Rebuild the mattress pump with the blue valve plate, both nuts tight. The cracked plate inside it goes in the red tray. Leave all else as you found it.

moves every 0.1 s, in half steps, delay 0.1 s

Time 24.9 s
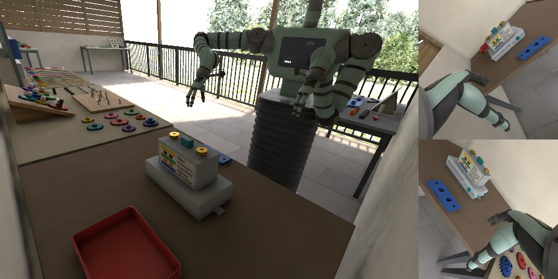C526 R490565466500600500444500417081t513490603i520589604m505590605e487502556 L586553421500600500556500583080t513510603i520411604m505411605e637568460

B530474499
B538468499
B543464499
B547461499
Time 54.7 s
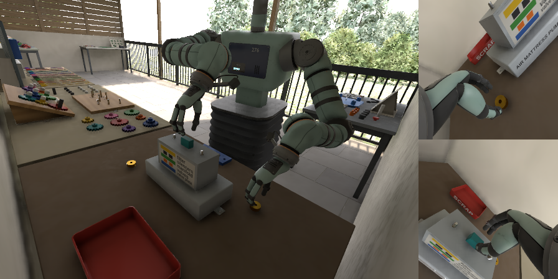C526 R490556369499600500430499428029t513519604i520560605m505560605e467513450 L540592348497600503576501565040t512487604i520434605m506434605e616564406

Re488524487 Le503530478
Re488524487 Le503530476
Re490522488 L499496504e503526478
Re492518488 Le502522480
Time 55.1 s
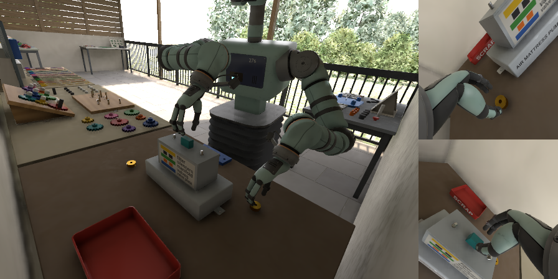C526 R490556369499600500430499428029t513519604i520560605m505560605e463519448 L540592348497600503576501565040t512487604i520434605m506434605e617570402

R499496504e496514491 L500496502e499518484
R501500504e497512493 Le498514489
Re499508496
hold
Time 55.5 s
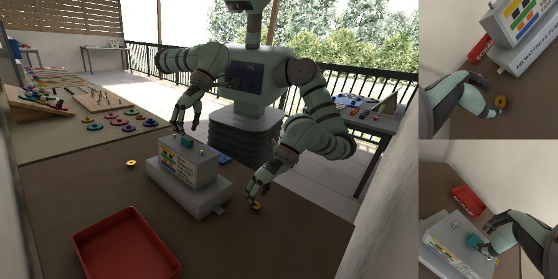C526 R490556368499600499430499428029t513519604i520560605m505560605e462522446 L540592348497600503576501565040t512487604i520434605m506434605e618575398

hold
hold
hold
R497520503500500498500
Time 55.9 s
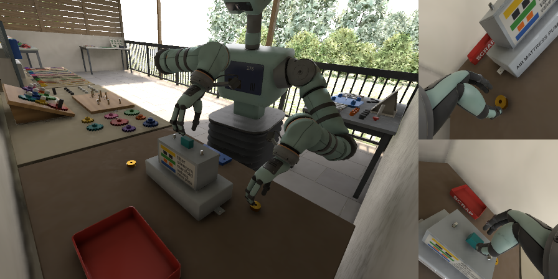C526 R490556369499600500430499428029t513519604i520560605m505560605e461522445 L540592348497600503576501565040t512487604i520434605m506434605e618575398

R497540503t500502500i500498500m500498500
R497542503t500504500i500496500m500496500
R500534502i500496500m500496500
R501520504t500504500i500496500m500495500
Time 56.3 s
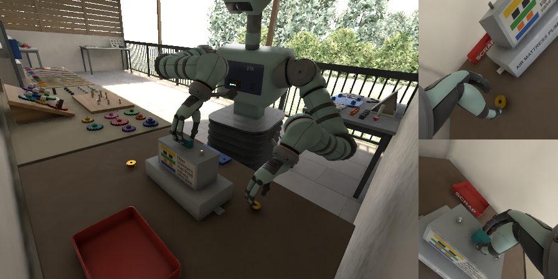C526 R490564369500600500430500428024t513521604i520558605m505558605e461526446 L540592348497600503576501565040t512487604i520434605m506434605e618575398

R501504504500498500500t500503500i500496500m500495500
Rt500503500i500496500m500495500
Rt500503500i500496500m500495500
Rt500503500i500495500m500501500
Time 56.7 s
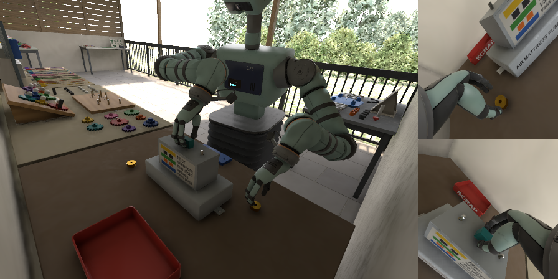C526 R490566369500600500431500428017t513524604i520553605m505553605e461528446 L540592348497600503576501565040t512487604i520434605m506434605e618575398

Rt500499500i500499500m500499500
Rt500506498i499498499m500497498
Rt501512496i499495498m500493497
Rt501516495i499493498m500492497
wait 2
R499498506i499493497
hold
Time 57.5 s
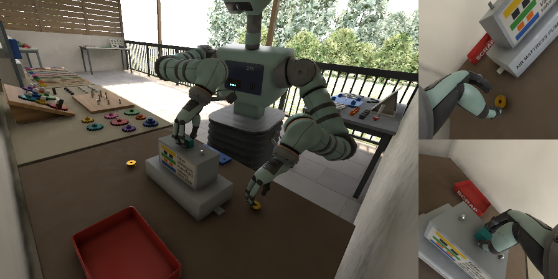C526 R490566369500600500431500428013t513526604i520552605m506552605e461528446 L540592348497600503576501565040t512487604i520434605m506434605e618575398

hold
R499496504
hold
R499484504
R499462504
R499440504
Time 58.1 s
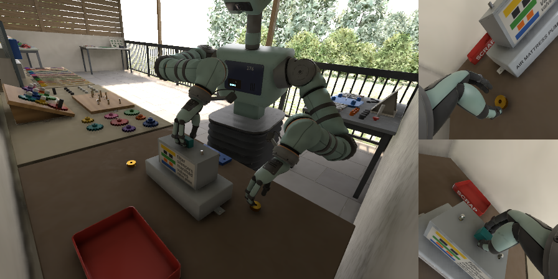C526 R490565369500600500431500428013t513526604i520552605m506552605e461527446 L540592348497600503576501565040t512487604i520434605m506434605e618575398

R499424504
R500416502
R500416502
R499418504 L499484504
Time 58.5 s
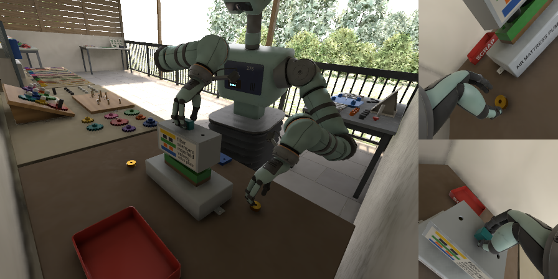C526 R490550369500600500431500428013t513526604i520552605m506552605e461519446 L540592348497600503576501565040t512487604i520434605m506434605e618575398

R499422504 L499462504
R495434503 L493438505
R489454504 L484420509
R474478505 L472416514500498500500t501506500i500494500m500495500
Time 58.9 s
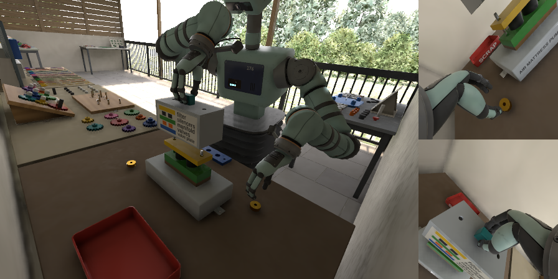C526 R489534369500600500431500428013t513526604i520552605m506552605e463509446 L539585348497600503576501565040t512487604i520434605m506434605e617571394

R460500504 L459422520t501511500i500489500m500489500
R442520504 L445434525500498498500t500513500i500487500m500487500e449466462
R426536502 L434444531498496498500e436470466
R414542502500502500500 L423452534498496500500t500505500e427472468
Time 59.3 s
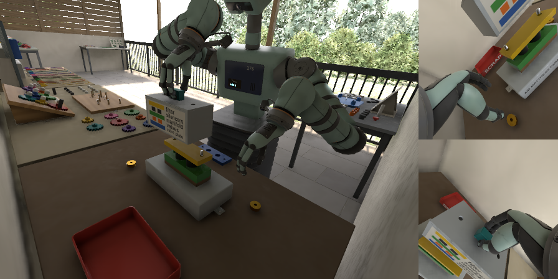C526 R481534369500600500431500428013t513526604i520552605m506552605e459510448 L531569352497600503575500566059t513496604i520424605m506425606e610562385

R409544503 L414460539498496500500e416474473
R409544503 L407464541498496500500e406472480
R411544505 L405466543498496500500e403472487
R413544506 L411470542500496500500e407474496
